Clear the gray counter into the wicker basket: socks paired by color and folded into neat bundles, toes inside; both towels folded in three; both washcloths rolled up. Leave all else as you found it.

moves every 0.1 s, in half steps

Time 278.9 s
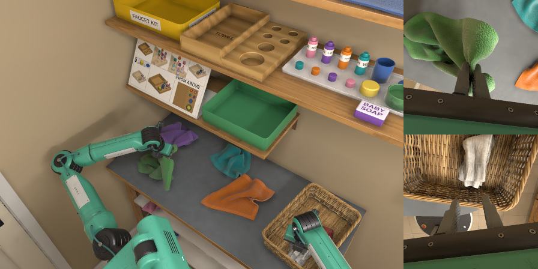C546 R581807396504600508589500454036e604752302 L451795505516593534591499459007e352766471

L518440469509512496500
L522442470510512494500
L524444469510514494500
L524444469508514494500e510474500
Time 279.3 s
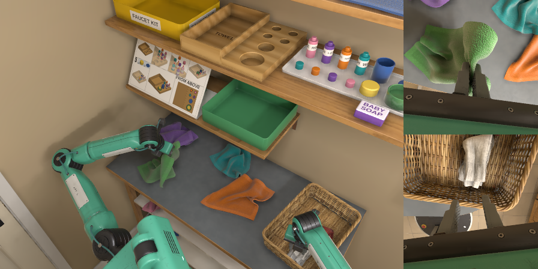C546 R581807396504600508589500454036e604752303 L456781498524589540586499449007e354762472

L525442467508514494500e512472501
L527442468510514494500e514474503
L529446468508514494500e517474504
L531444467508514492500e520472503
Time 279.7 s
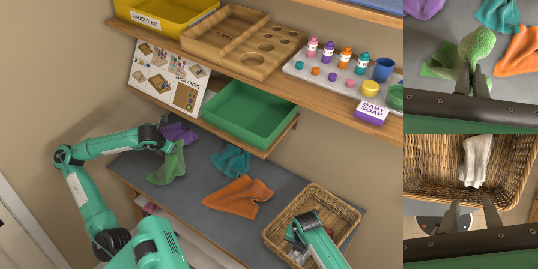C546 R581807396504600508589500454036e604752303 L462769491532585542580499440007e357756472

L533444467508516492500
L533446465510516494500
L533446467510514494500
L532452471508512494500
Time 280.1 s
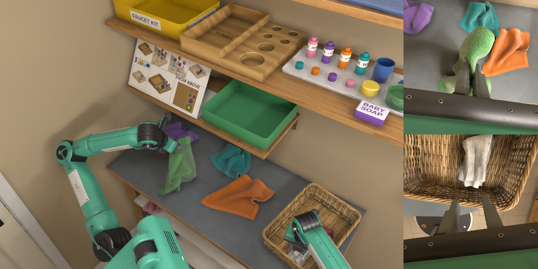C546 R581807396504600508589500454036e604752303 L469757484541580544573499432006e362750473

L529458474506510493500
L524466479505510495500
L519472482505508497500
L509486490
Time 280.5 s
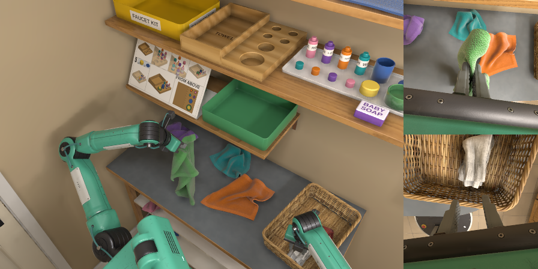C546 R581807396504600508589500454036e604752302 L475750480547577544568500427006e366746473

hold
L499498498
hold
hold
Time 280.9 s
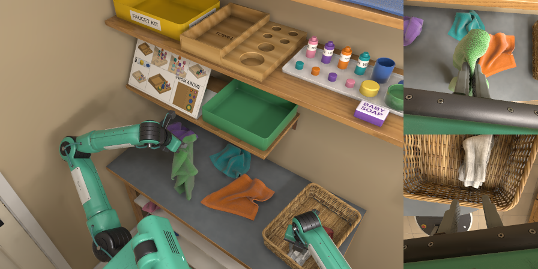C546 R581807396504600508589500454036e604752302 L476749479547577544568500427006e367745473

hold
hold
hold
hold
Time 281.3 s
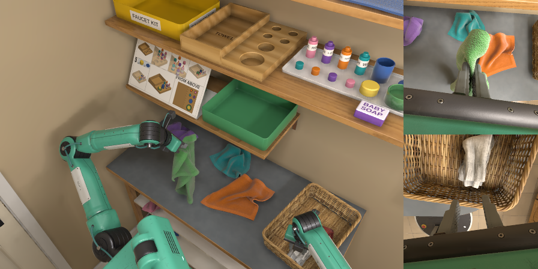C546 R581807396504600508589500454036e604752302 L476749479547577544568500427006e367745473

hold
hold
hold
hold
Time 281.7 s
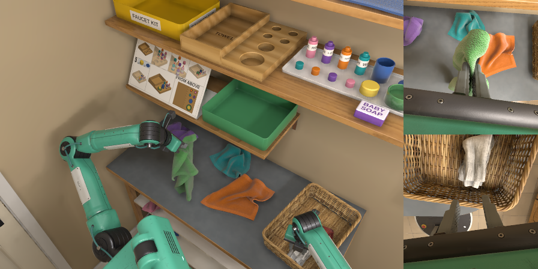C546 R581807396504600508589500454036e604752302 L476749479547577544568500427006e367745473

hold
hold
hold
hold
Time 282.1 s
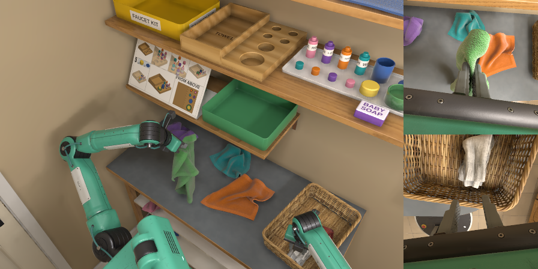C546 R581807396504600508589500454036e604752302 L476749479547577544568500427006e367745473

hold
hold
hold
hold
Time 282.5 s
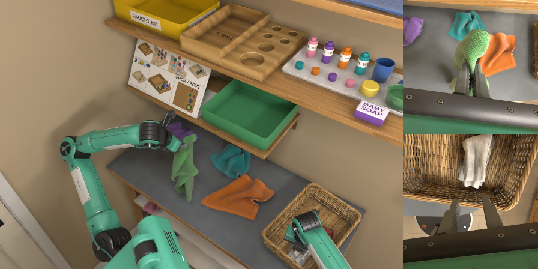C546 R581807396504600508589500454036e604752302 L476749479547577544568500427006e367745473

hold
hold
hold
hold
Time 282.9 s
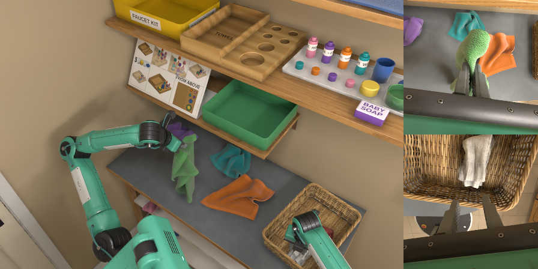C546 R581807396504600508589500454036e604752302 L476749479547577544568500427006e367745473

hold
hold
hold
hold
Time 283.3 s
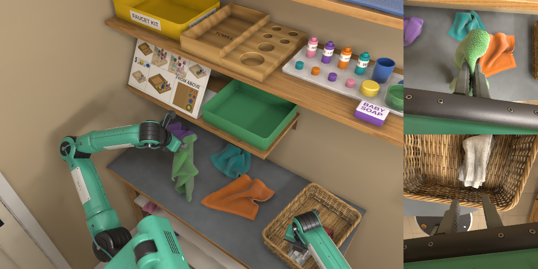C546 R581807396504600508589500454036e604752302 L476749479547577544568500427006e367745473

hold
hold
hold
hold
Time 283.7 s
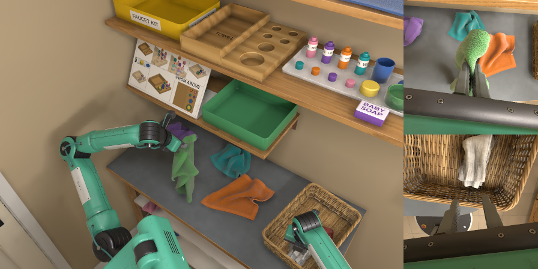C546 R581807396504600508589500454036e604752302 L476749479547577544568500427006e367745473

hold
hold
hold
hold
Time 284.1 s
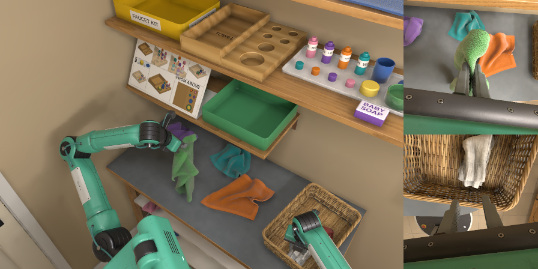C546 R581807396504600508589500454036e604752302 L476749479547577544568500427006e367745473

hold
hold
hold
hold
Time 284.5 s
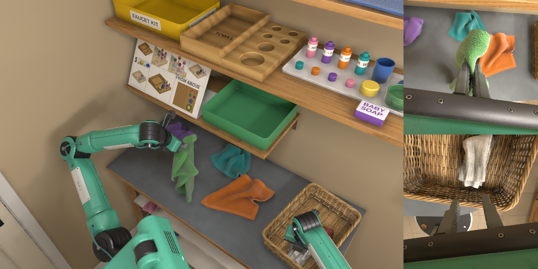C546 R581807396504600508589500454036e604752302 L476749479547577544568500427006e367745473

hold
hold
R483498512500500500503
R463500526502498499511
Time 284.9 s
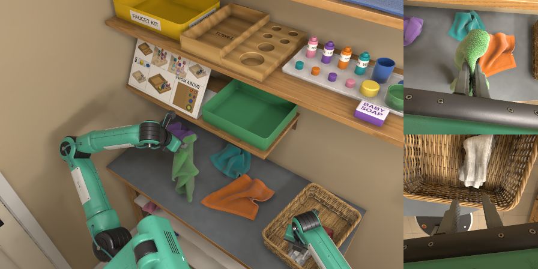C546 R580807397504600508589500454040e604751304 L476749479547577544568500427006e367745473

R447500540
R438502550504496499510e493474568
R433504555504496499500e489472576 L498498500
R428504558505496497509e487476583
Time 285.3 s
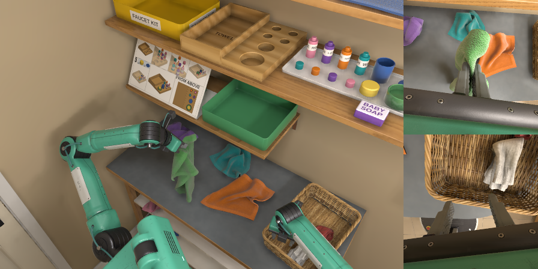C546 R567808408505599510590500456057e602746318 L476749479547577544568500427006e367745473

R430508559505496497500e485480585
R432510559506496500509e481484586
R434510558506496500500e477488583
R436510558504496499507e475490582
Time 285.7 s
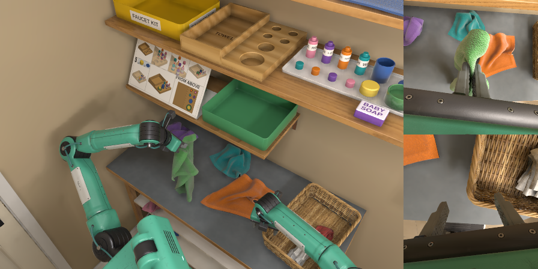C546 R552811422506599514591500459075e598742337 L476749480547577544568500427006e367745473

R436512558504496499500e471492583
R436514558504496499505e467496582
R437520561504496499500e465502584
R441524564504496499506e463510583
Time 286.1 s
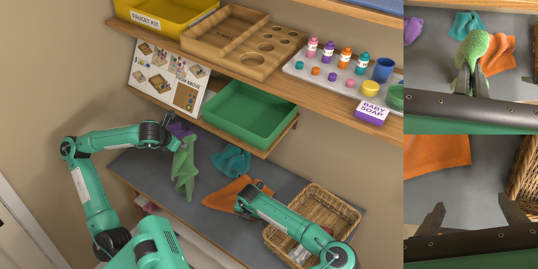C546 R537814435507598516592500461087e590740355 L476749480547577544568500427006e367745473

R443530564504494499500e461516581
R445536565504494499505e459522581
R450542562504494499500e458526576
R452544558e460528568
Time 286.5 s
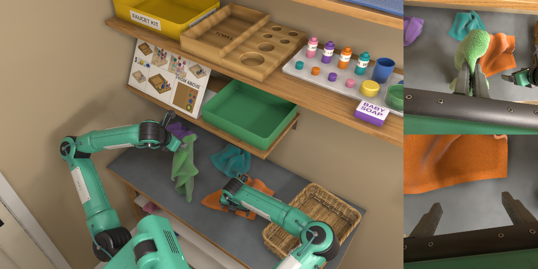C546 R526821448507598518594500465098e581744373 L476749480547577544568500427006e367745473

R460548552502496500500e464534561
R468550544e468536552
R478546532
R484540523
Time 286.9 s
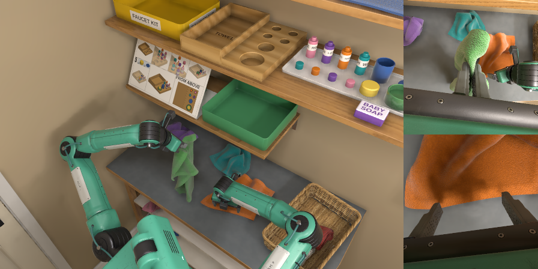C546 R517834460507598519594500467098e574751385 L476750480547577544568500427006e367745473

R493522511
hold
hold
hold
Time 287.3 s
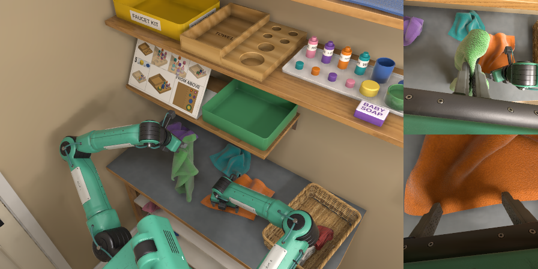C546 R516837462507598519594500467098e573753386 L476749480547577544568500427006e367745473

hold
hold
R501498496
R503498495
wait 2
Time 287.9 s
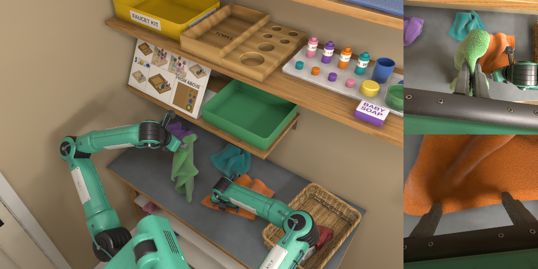C546 R517837462507598519594500467098e573753386 L476749480547577544568500427006e367745473

hold
hold
R500506498
R500510498
R501508496
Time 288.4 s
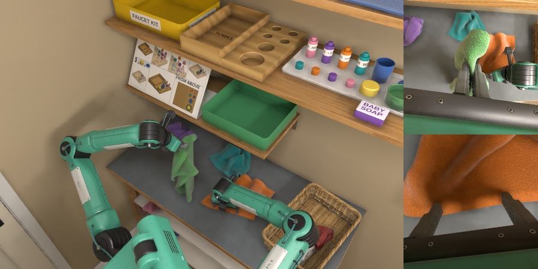C546 R517838462507598519594500467098e573754386 L476749480547577544568500427006e367745473

hold
hold
hold
R500500498
hold
R500502498
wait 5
R507500498
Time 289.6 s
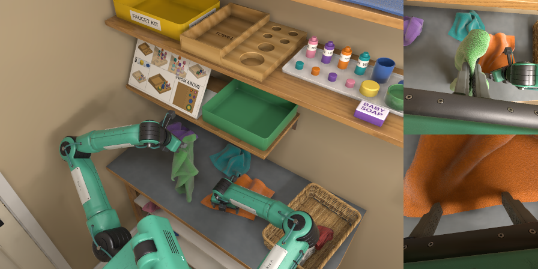C546 R517838462507598519594500467098e573754386 L476749480547577544568500427006e367745473

R515500500500502500500
R526502502500506500500
R536502505502506499500
R542500506502508499500
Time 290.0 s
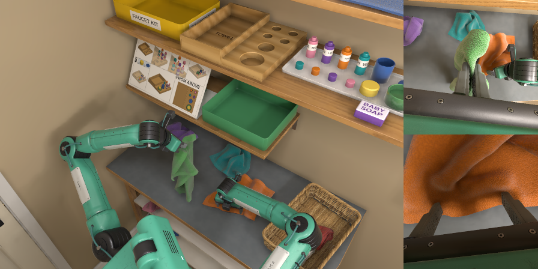C546 R522838463507598520593500464098e575755385 L475749480547577544568500427006e367745473

R546500507500508500500
R548502508500508500500
R547502510500508498500
R549500512500508498503
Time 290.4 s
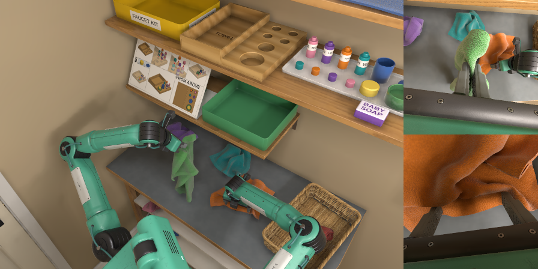C546 R532838465509598519591500458099e578756383 L475749480547577544568500427006e367745473

R548500514500508498500
R546502516500510498500
R544500515500508500497
R543500517502508500500
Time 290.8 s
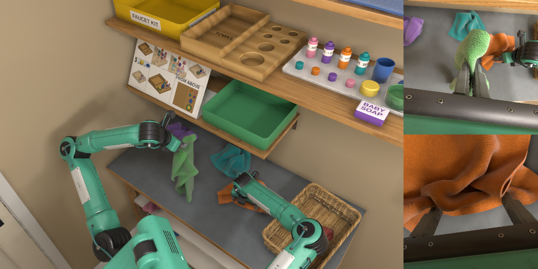C546 R540838468509598518588500453098e580758381 L475749480547577544568500427006e367745473

R543502519502508499500
R543500519500508498500
R542500521500506498500
R542502523500506498500
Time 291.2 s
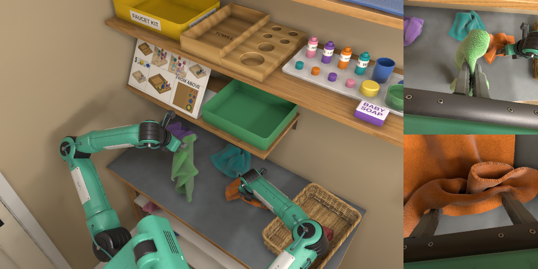C546 R548838473510598518586500449098e580760381 L475749480547577544568500427006e367745473

R542500523500506498503
R542500523502508499503
R541502525502508499500
R539500524500506498497
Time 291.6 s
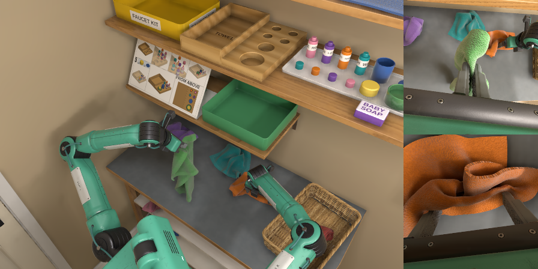C546 R557838479512598517583500444098e580762383 L476749480547577544568500427006e367745473

R539500526500506498500
R538502528500506500500
R535500525502506500500
R530500522502506499500
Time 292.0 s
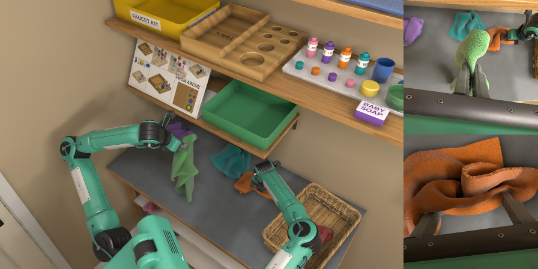C546 R565838484512598517580501440097e578765385 L476749480547577544568500427006e367745473

R524502518
R516502512500502498503
R509500504
hold
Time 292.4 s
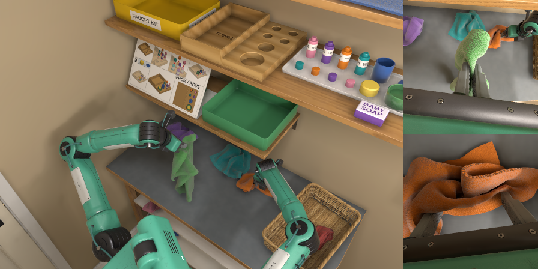C546 R567838487512598517580500440097e577767387 L475749480547577544568500427006e367745473

hold
hold
hold
hold
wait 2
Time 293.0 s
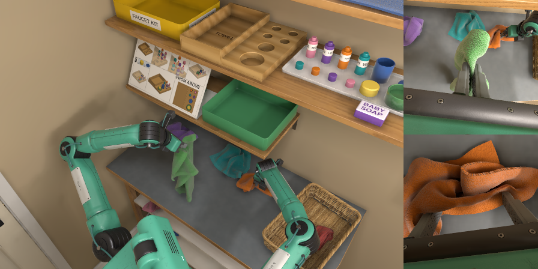C546 R567838487513598517580500440100e577767387 L476749480547577544568500427006e367745473

R507502504502502499500
R517502513503506497500
R526500521505508495500
R531500526506508493500
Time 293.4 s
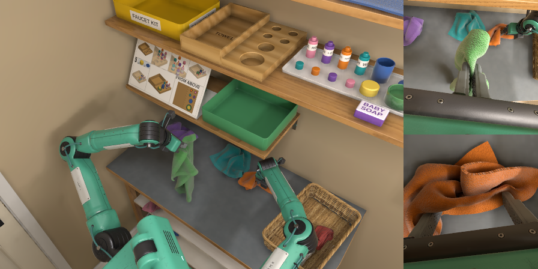C546 R571838490515597519577500437100e575768388 L475749480547577544568500427006e367745473

R532500527506508493500
R532498527508508494500
R533498525508508494500
R529498524505508495500
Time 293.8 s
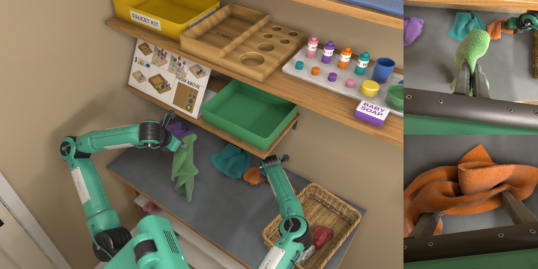C546 R577838496520596522574500432100e572770391 L476749480547577544568500427006e367745473

R520498517503506495500
R511498507
R504498499
hold
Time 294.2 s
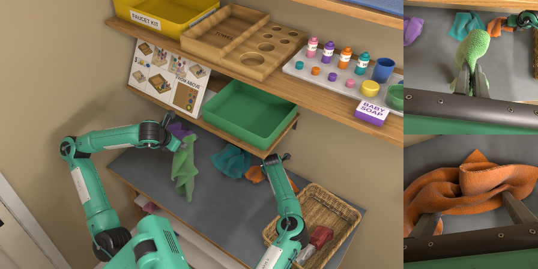C546 R579838498522595522572500431100e570771393 L475749480547577544568500427006e367745473

R502498499502500500497
hold
R501500496
hold
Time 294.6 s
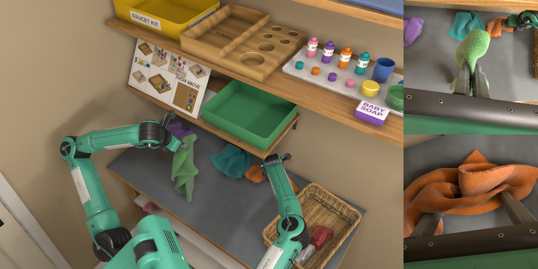C546 R579838498521595523572500431097e571771393 L476749480547577544568500427006e367745473

hold
hold
R499472496500500500503
R498448493500500500497
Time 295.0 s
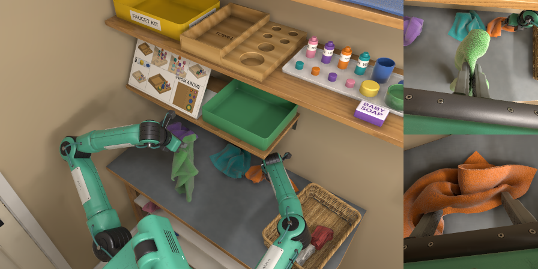C546 R579834498521595523572500431097e571770393 L476749480547577544568500427006e367745473

R491442485
R482454475500496500492
R468468455500494500494
R454482435500492500495
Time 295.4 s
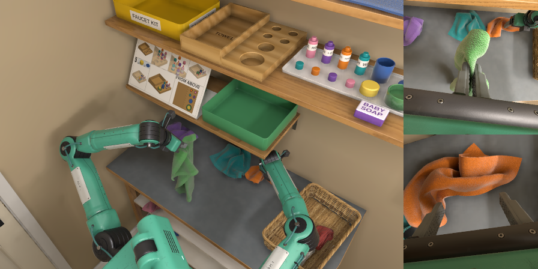C546 R574826491521595524575500433091e575762387 L476749480547577544568500427006e367745473

R442488418498490500500
R437488412498490501488
R437488412500490502500e529462450
R440486417498488501494
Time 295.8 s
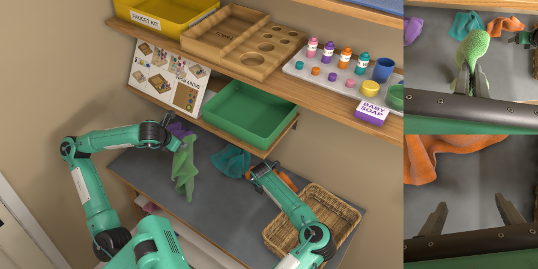C546 R561823472520595525580500440073e583753375 L476749480547577544568500427006e367746473

R446484420497482503500
R450484421495478503495
R452484422495478503500
R452482422495478503495
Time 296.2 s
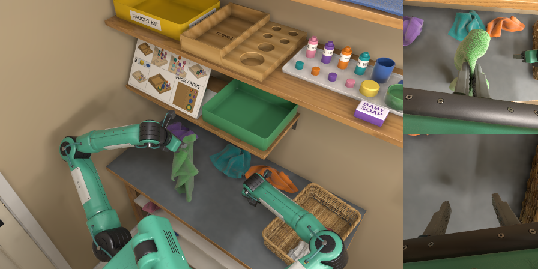C546 R550820456515596525588499453063e588748365 L476749480547577544568500427006e367746473

R454480420497476503500e517482457
R456482421497476503497
R465484434495480503500
R473488450495486503500
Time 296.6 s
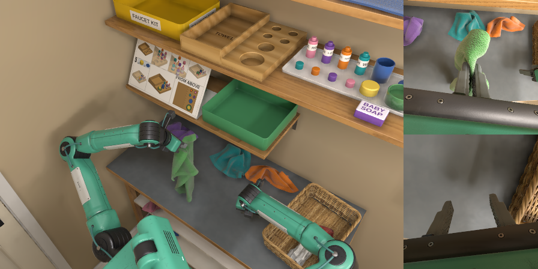C546 R542817442510596525594499466060e592744356 L476749479547577544568500427006e367746473

R486492474498492501500
R496496491
hold
hold
hold
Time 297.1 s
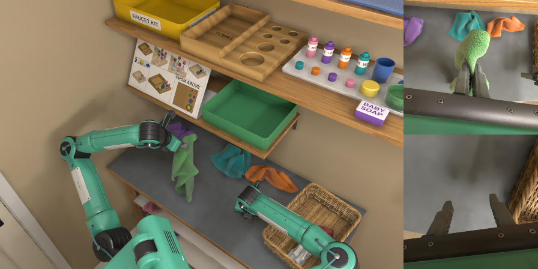C546 R540816439508597524595499470060e593744354 L476749480547577544568500427006e367746473

hold
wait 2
L513498489
L526498480
L535498474
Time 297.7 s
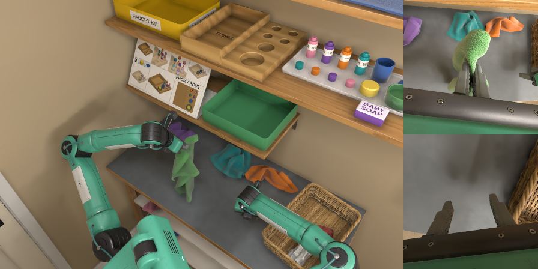C546 R540816439508597524595499470060e593744354 L478750478547577544568500427006e369744474

L538498472500502500500
L540496471
R499498498 L542496471
L545498470e543472500
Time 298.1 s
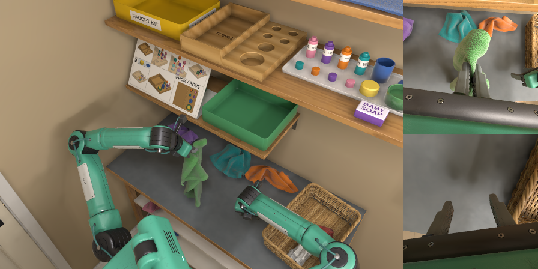C546 R540816439508597524595499470060e593744354 L487749472547577543568500426006e378739475

L546498472e543472500
L544496474e545476501
L540498479e541482502
L535498484
